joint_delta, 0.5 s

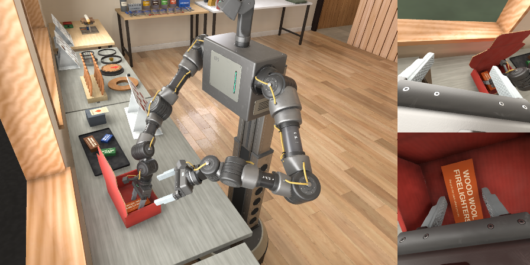R joints 51 -5 -82 40 -41 -41 110, 593 -11 33, 34 0 -94, 0 -100 0, 69. L joints 26 51 -31 119 -36 -31 72, 584 252 355, 76 -45 -46, -51 -86 0, 110. Torso joints 925. Base. Camera 885 945 1125, -45 -68 -57, -84 54 3

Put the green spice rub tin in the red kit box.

R523616607768257381682500 L504499499501496497503500 T499 B500500500
